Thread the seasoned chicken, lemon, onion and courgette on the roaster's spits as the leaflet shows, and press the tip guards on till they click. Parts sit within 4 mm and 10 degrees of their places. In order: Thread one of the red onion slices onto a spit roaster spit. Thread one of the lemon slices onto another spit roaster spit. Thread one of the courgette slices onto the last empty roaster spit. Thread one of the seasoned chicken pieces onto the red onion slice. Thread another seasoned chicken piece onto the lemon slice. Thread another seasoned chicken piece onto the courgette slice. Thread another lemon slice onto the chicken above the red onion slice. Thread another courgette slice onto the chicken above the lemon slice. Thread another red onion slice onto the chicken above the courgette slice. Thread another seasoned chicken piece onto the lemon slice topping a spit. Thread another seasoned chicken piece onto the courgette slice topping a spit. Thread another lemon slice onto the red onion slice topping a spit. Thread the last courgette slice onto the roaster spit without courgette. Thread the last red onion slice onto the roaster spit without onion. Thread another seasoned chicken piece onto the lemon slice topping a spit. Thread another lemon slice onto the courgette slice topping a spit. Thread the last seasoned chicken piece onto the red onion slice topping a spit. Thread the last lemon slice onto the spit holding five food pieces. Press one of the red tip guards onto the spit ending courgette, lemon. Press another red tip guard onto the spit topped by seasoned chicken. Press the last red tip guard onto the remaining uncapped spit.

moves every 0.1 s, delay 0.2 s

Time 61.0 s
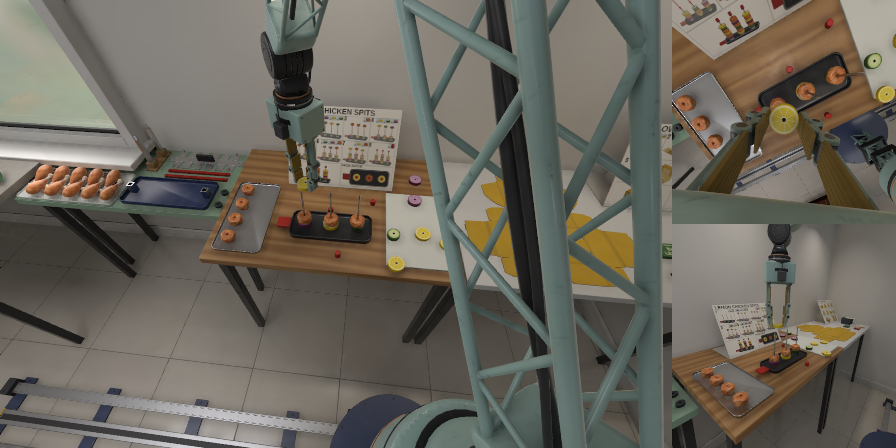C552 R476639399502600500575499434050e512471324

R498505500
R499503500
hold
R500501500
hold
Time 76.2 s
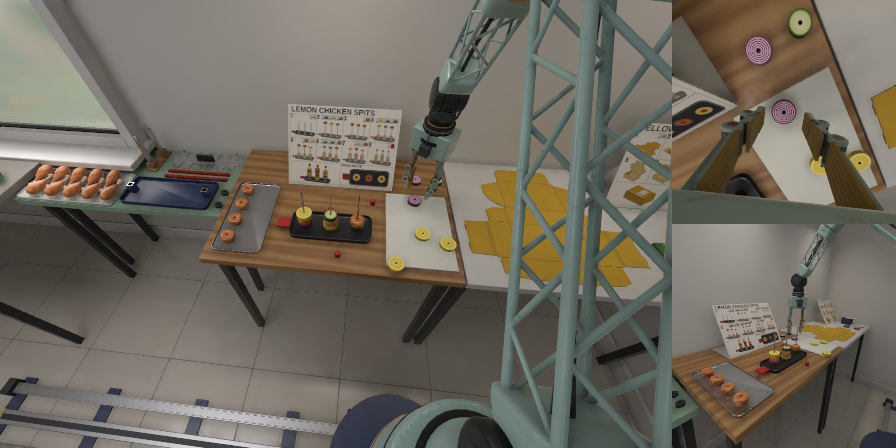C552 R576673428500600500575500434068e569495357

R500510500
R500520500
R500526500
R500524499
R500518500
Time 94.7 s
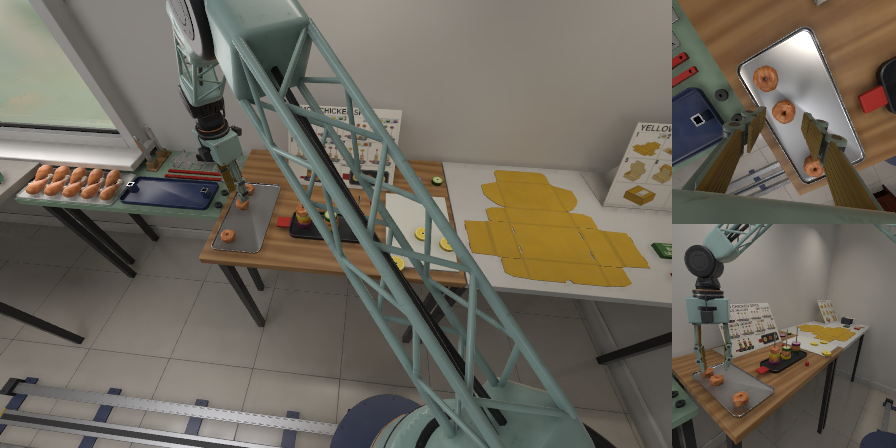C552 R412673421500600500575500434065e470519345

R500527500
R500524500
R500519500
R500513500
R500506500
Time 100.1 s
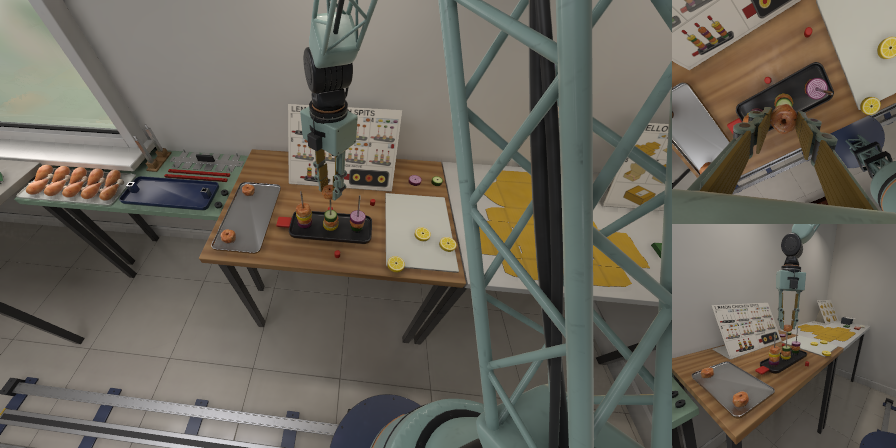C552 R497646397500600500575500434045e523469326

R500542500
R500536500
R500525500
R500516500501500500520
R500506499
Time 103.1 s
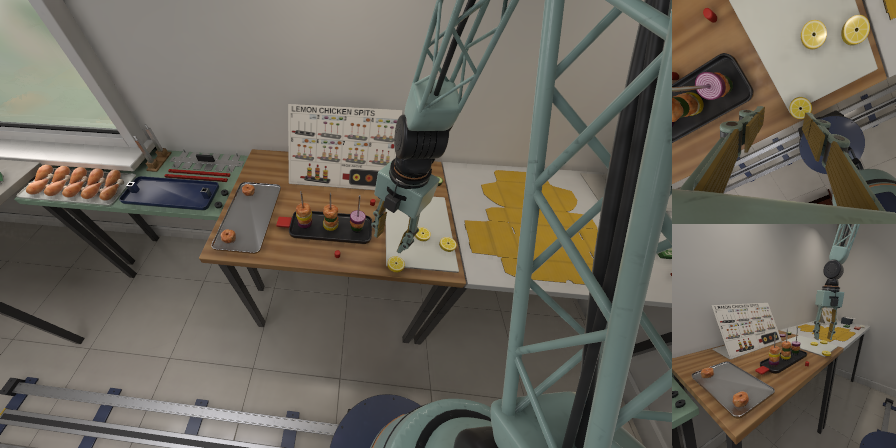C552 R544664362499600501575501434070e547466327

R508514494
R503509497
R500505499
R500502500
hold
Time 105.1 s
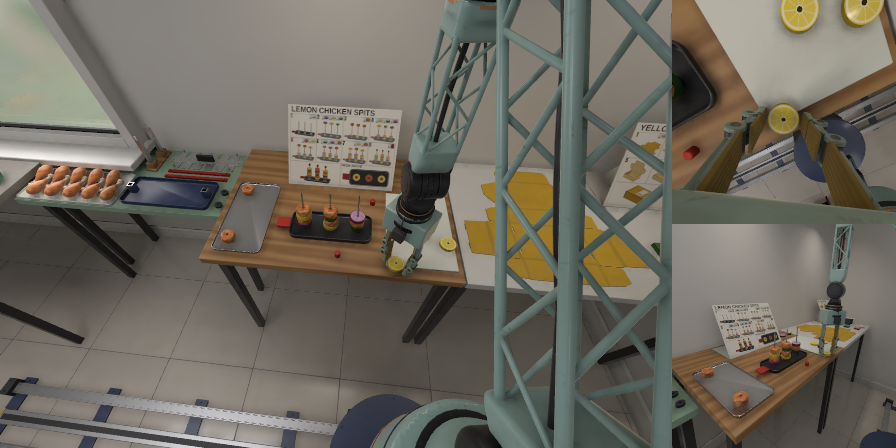C552 R550686358500600500575500434056e551484348

hold
hold
hold
R499487502
R497473504
R491459511
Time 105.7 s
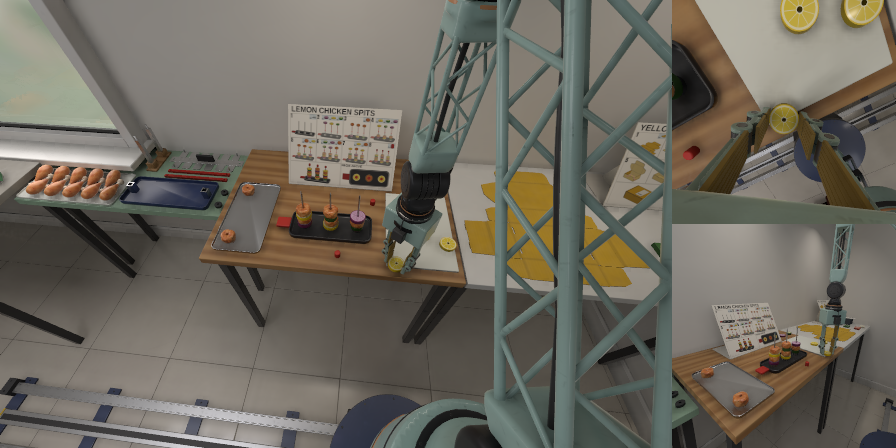C552 R550685358500600500575500434050e551482346

R484456520
R478454527
R476455530
R475458532
R474459532
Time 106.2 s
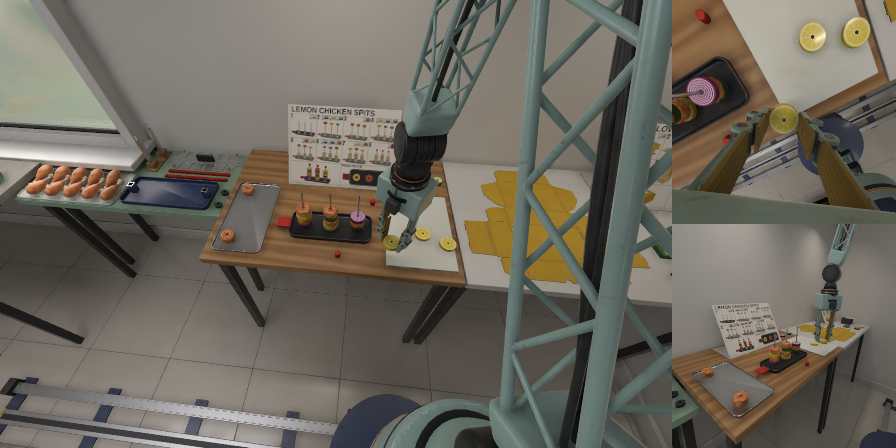C552 R543664367500600500575500434050e547469331

R473460533
R472461535
R472465536
R472472536
R477487530
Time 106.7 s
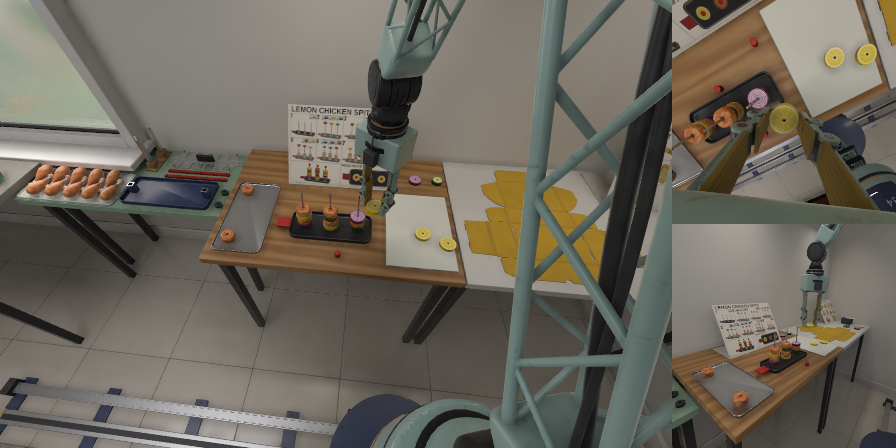C552 R529643383501600500575499434050e541461319

R484502521
R491510511
R496510505
R499506501
R501504500
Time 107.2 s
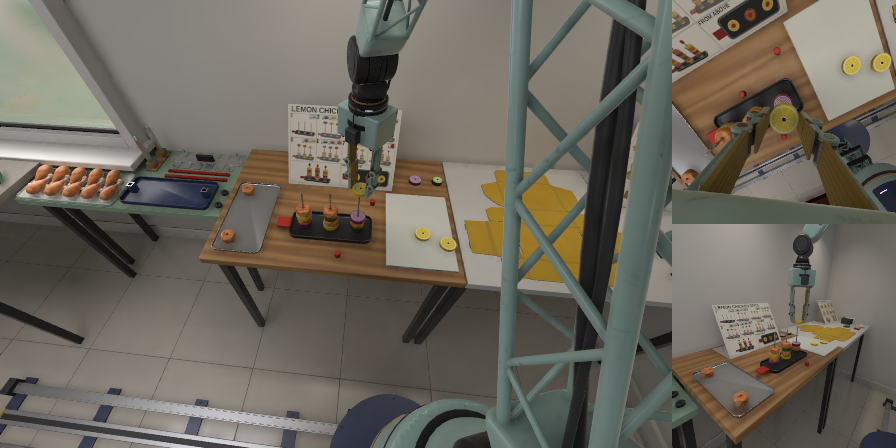C552 R520640394501600499575499434050e536464322

hold
R500501500
hold
hold
R500504500
R500508500
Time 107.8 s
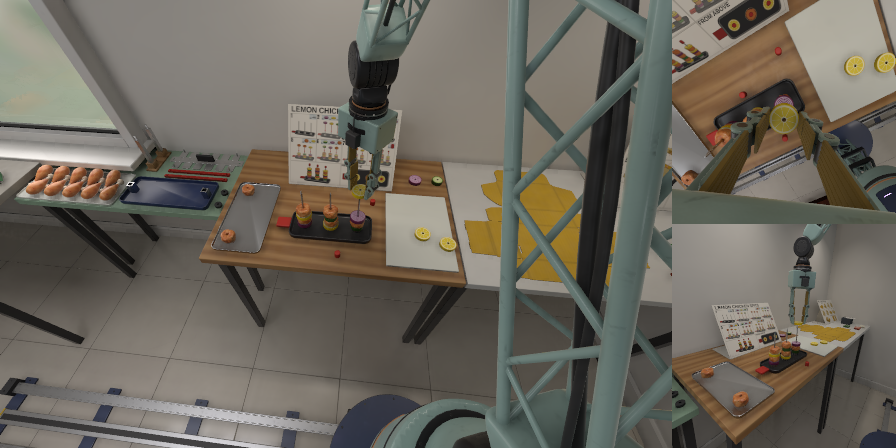C552 R520641395500600500575500434050e536464323

R500510500
R500510499
R500512499
R499518500
R500529501
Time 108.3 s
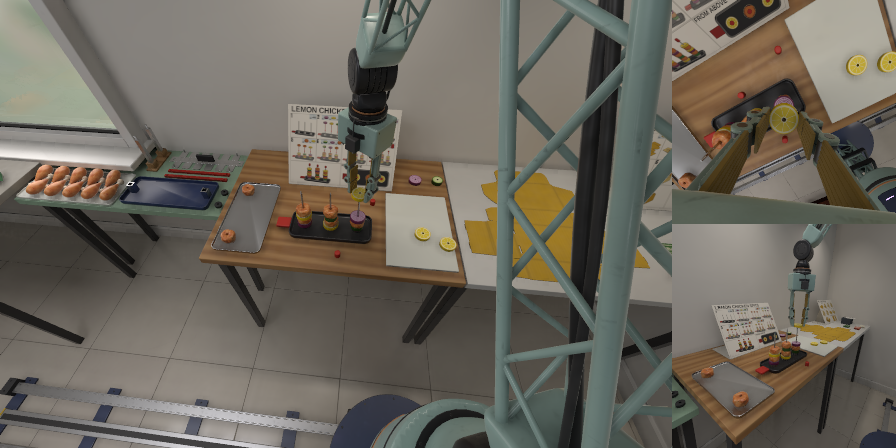C552 R520645394500600500575500434050e536466326

R500539500
R500541500
R500534500
R500524500
R500515500501500500521
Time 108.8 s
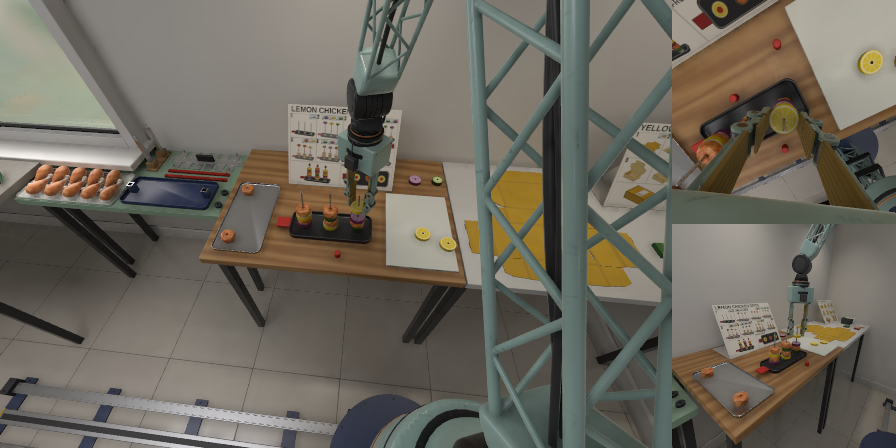C552 R520661394500600499575500434050e533475336

R500507499
hold
hold
hold
hold
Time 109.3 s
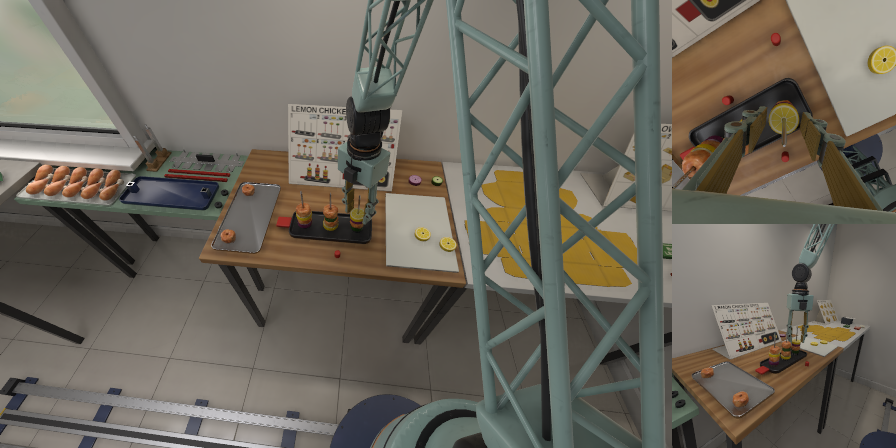C552 R520669394500600500575500434071e532479341

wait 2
R500487501
R500473501
R500457500
R503454502499500500490
R517464512499500500500
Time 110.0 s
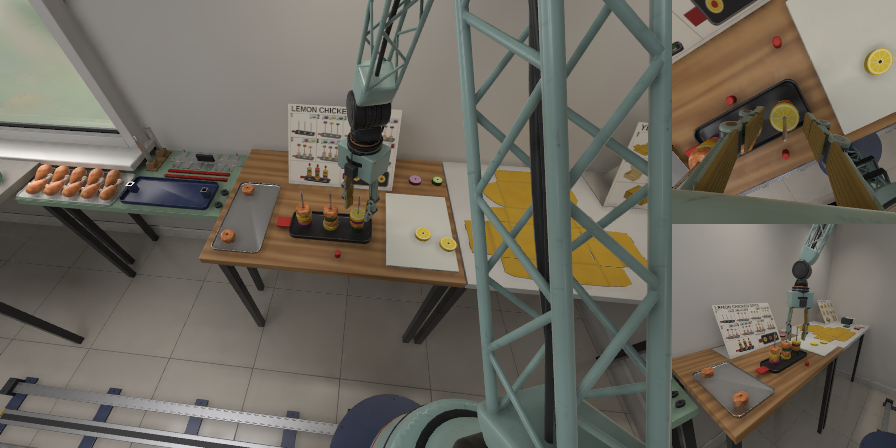C551 R520661395500600501575500434071e534473334

R534482524
R543499532
R545506533
R545509533
R546511533
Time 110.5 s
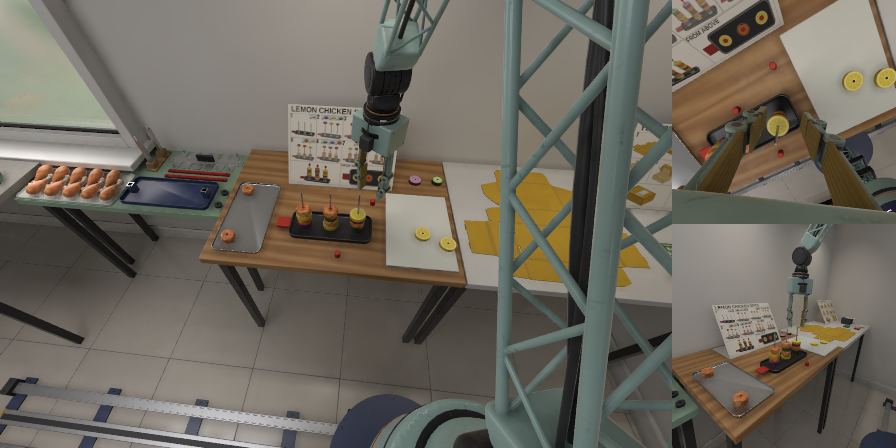C552 R531649403499600500575500434061e542470332

R545511532
R545513532
R545514532
R545514532
R545514533
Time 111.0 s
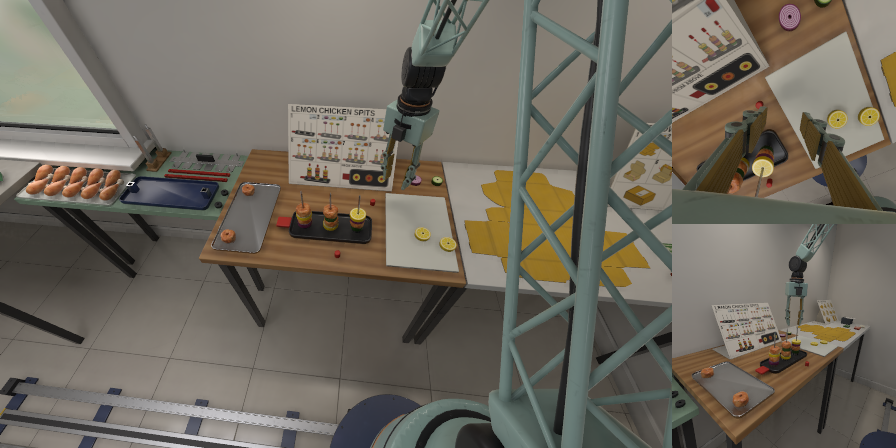C552 R554654420499600499575500434061e556480344

R544514533
R544515532
R544516532
R545517532
R544518531
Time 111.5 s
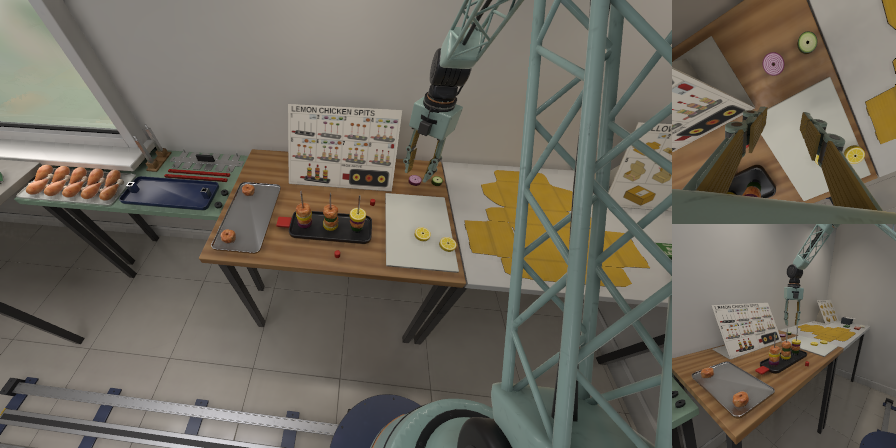C552 R576661437499600498575500434061e569492356

R542520531
R540521529
R532519523
R522516515
R512512509
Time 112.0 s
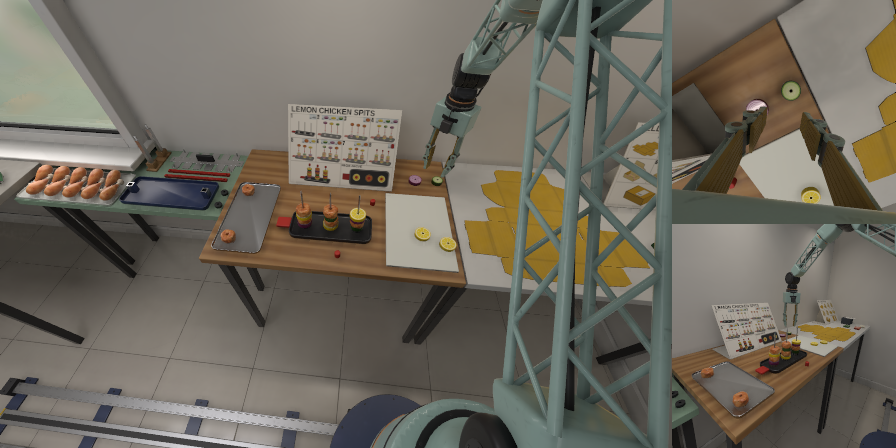C552 R600671454499600498575500434061e584512367

R506510505
hold
R500501500
hold
hold
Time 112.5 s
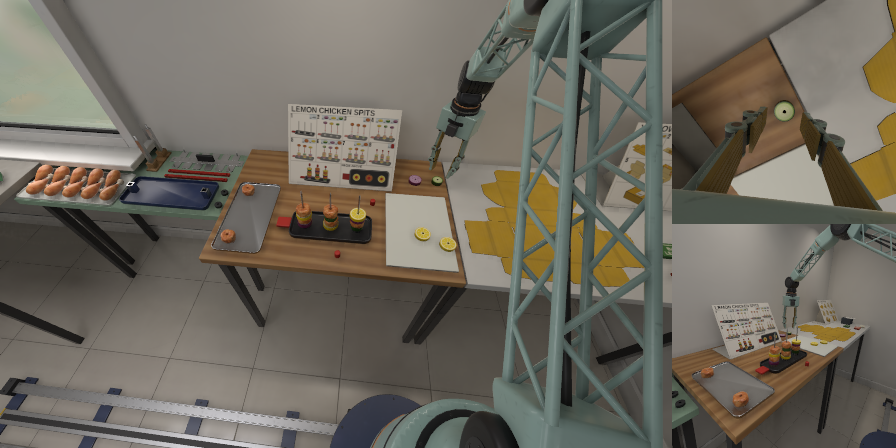C552 R605675458499600499575500434061e586516370

R501510500
R501520500
R501528500
R500526500
R500519500
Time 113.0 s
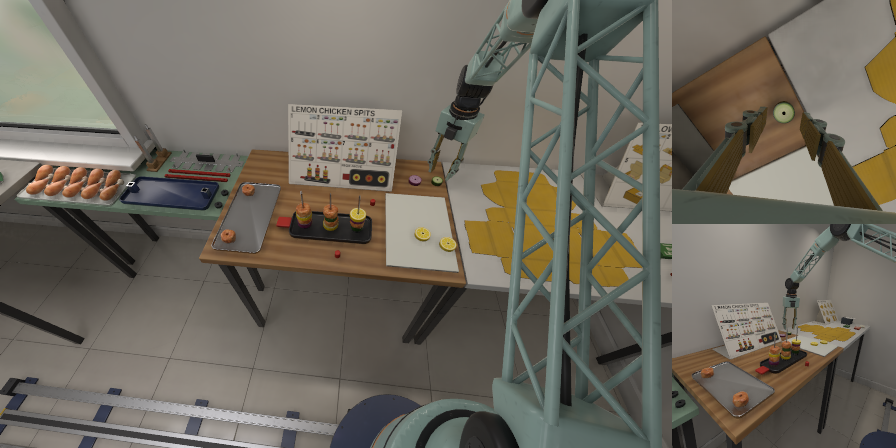C552 R605681458500600500575500434061e587519372

R500513500
R500506500
hold
hold
R500499500500500500477
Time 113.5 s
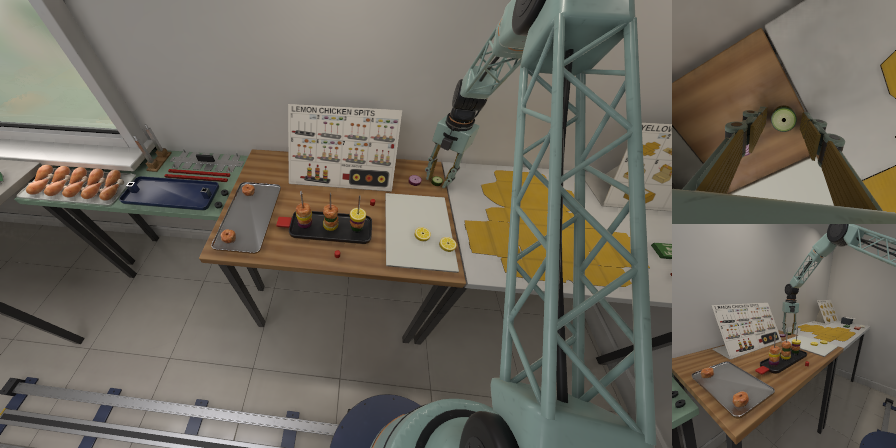C552 R605688458500600500575500434061e587523374

hold
hold
hold
hold
hold
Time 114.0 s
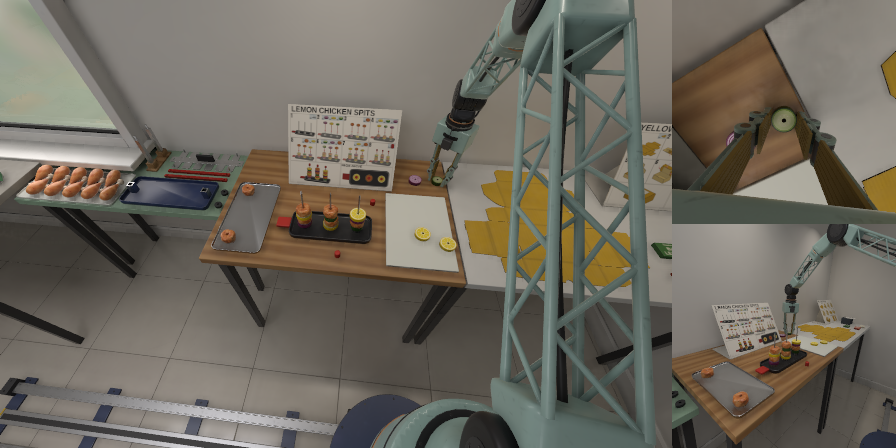C552 R605688458500600500575500434042e587523374

R500500500500500500496
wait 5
R499487499
R494474497
R481464491
R467466486
R457470481
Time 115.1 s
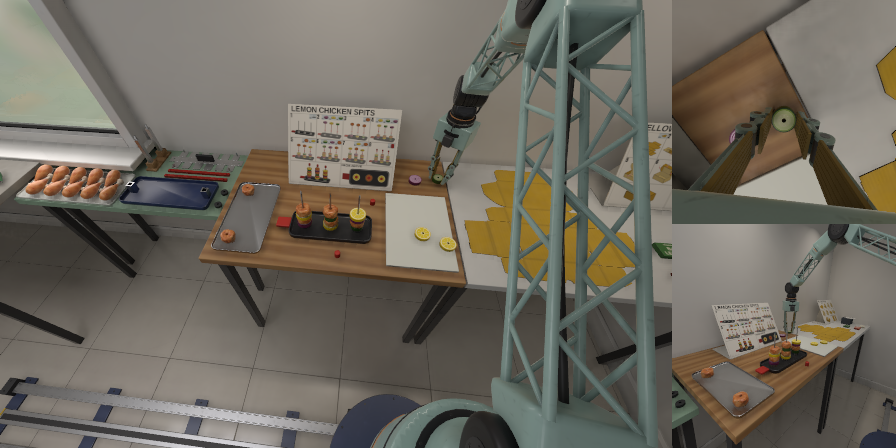C551 R603681457500600501575501434041e585516370

R452473480
R451477479
R451479478
R450480478
R449482479
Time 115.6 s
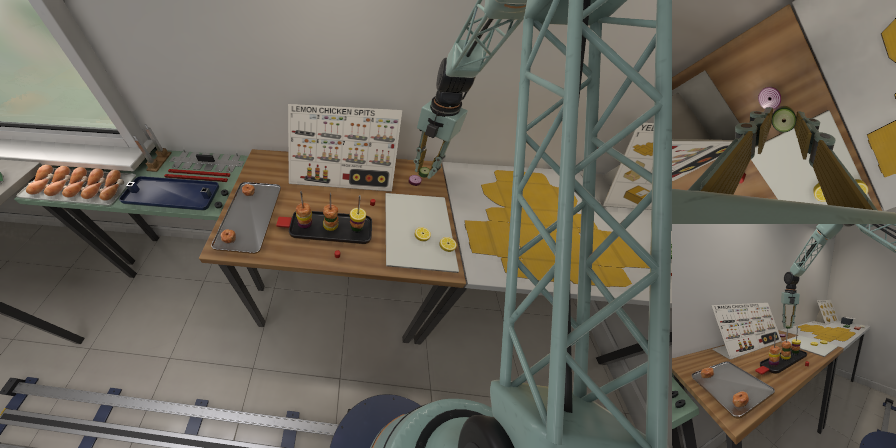C552 R583668448501600501575500434041e572501362

R449483478
R450483478
R449484478
R448484478
R448486478
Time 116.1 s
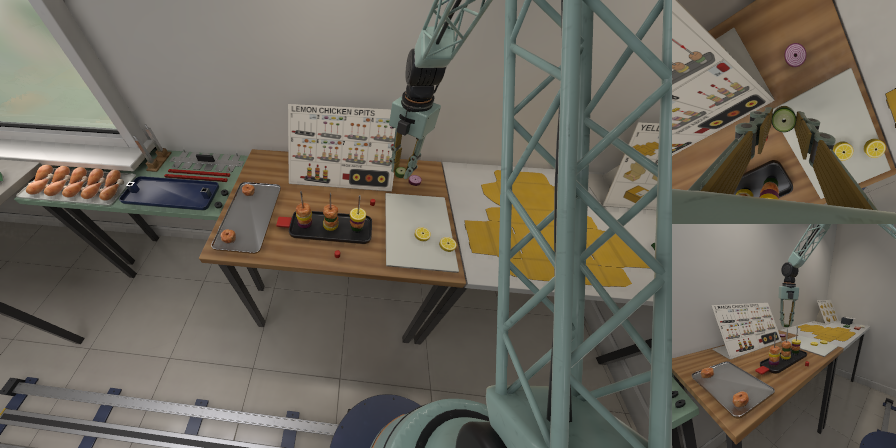C552 R557658436501600501575500434041e557489353

R449486477
R449486478
R448486478
R448486478
R448486477
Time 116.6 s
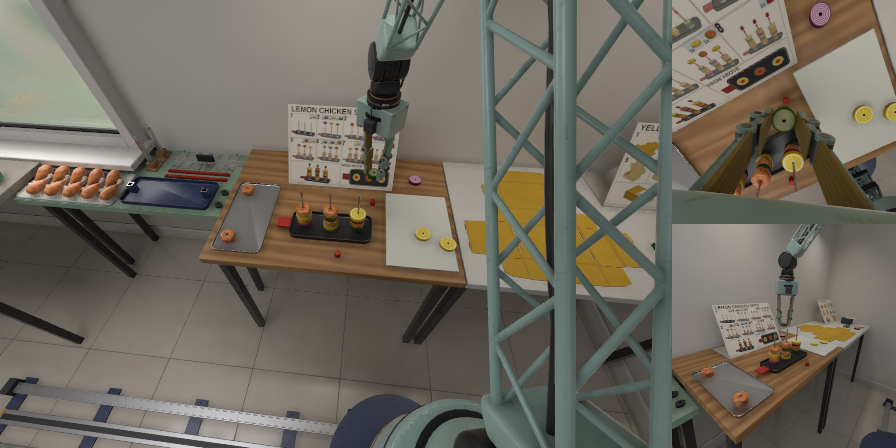C552 R531651424501600501575500434041e541480343

R448487477
R448488477
R448489477
R447489478
R447491478
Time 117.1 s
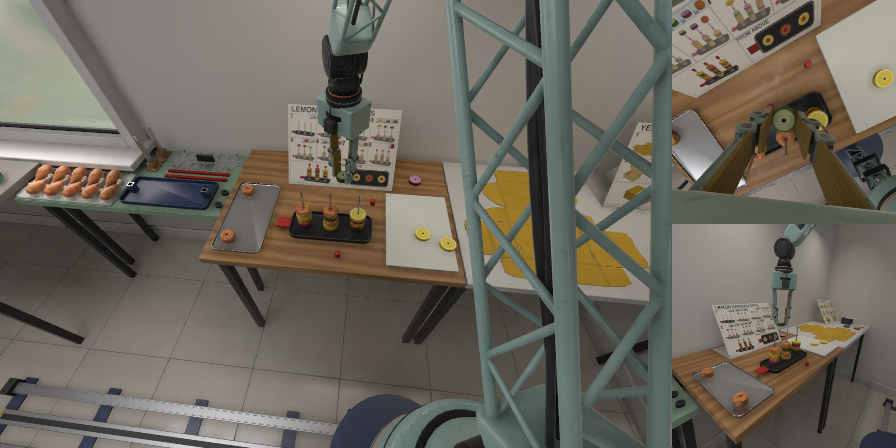C552 R501643411501600501575500434041e524473331

R450493479
R461497483
R472500488
R483504494
R490505497
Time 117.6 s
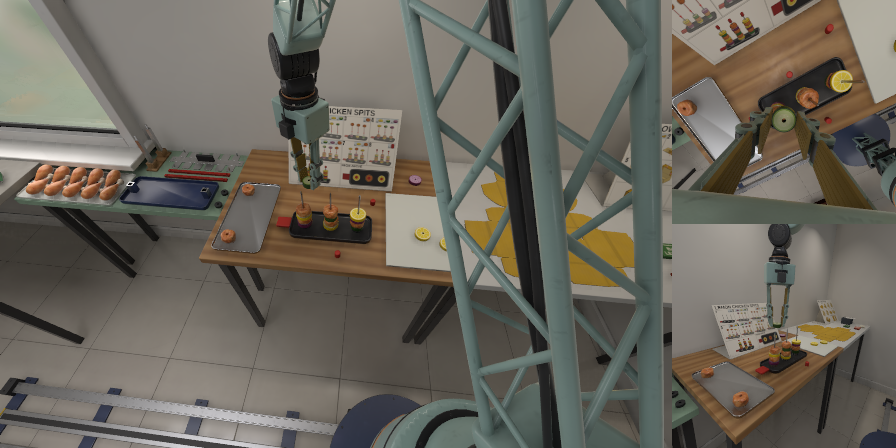C551 R478639400501600501575499434041e512471324

R496504499
R498503499
hold
hold
hold
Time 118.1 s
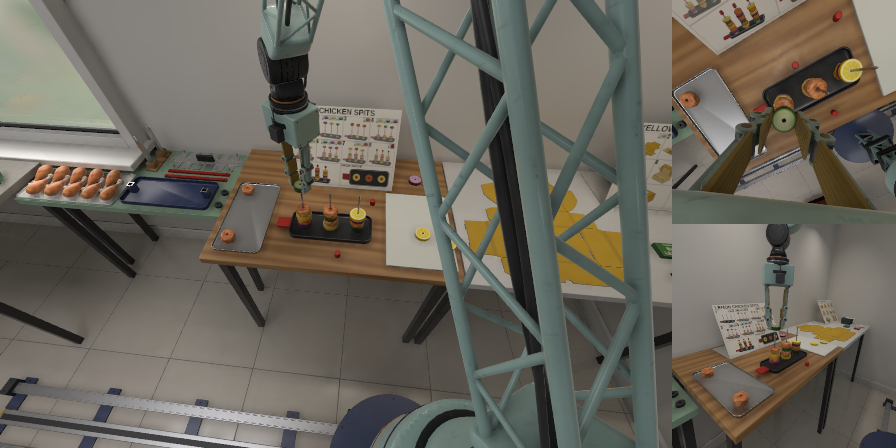C552 R474641399500600500575500434041e511472325

R500504501
R500509501
R500512501
R500512500
R500516500
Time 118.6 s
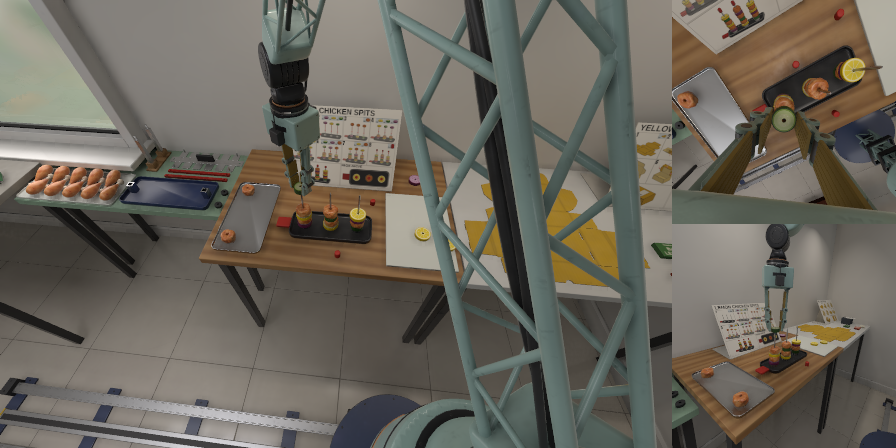C552 R474644399500600499575500434041e510473326

R500523500
R500531500
R500534500501500500500
R500529499
R500519499501500500519
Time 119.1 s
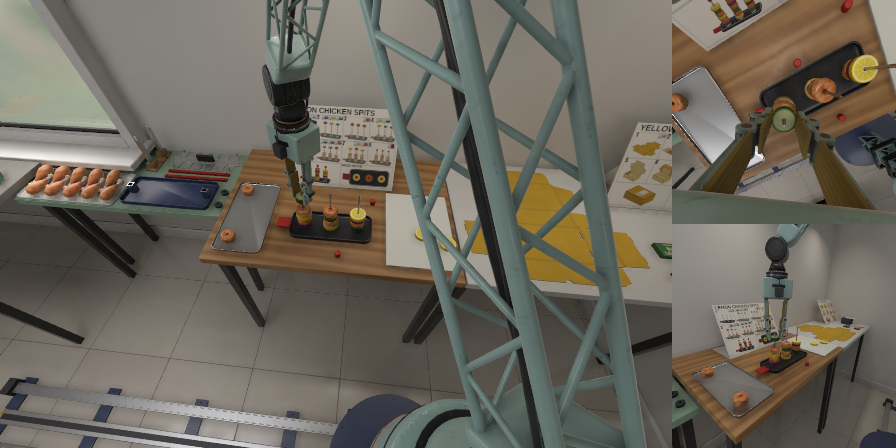C552 R474657399500600499575499434041e507481333

R500508500
hold
hold
hold
hold
